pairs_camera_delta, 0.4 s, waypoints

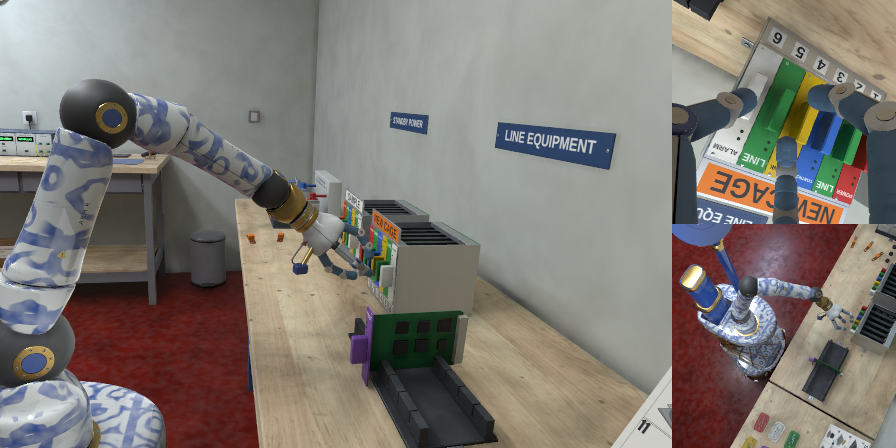R 54 86 989, 72 61 34, -23 -25 94, 44, tips 0 -32 147, 28 12 147, -23 16 147. Base. Camera 432, 5 -97 -25

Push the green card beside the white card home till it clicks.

position x=-58 y=-41 z=-25 rotation rx=-0.4 ry=-0.5 rz=+3.1 grip=+17 thumb thumb_x=+0 thumb_y=-6 thumb_z=-1 index index_x=+5 index_y=+7 index_z=+0 middle middle_x=-11 middle_y=+4 middle_z=+0 | base forward=-1 left=+0 turn_left=+0.0
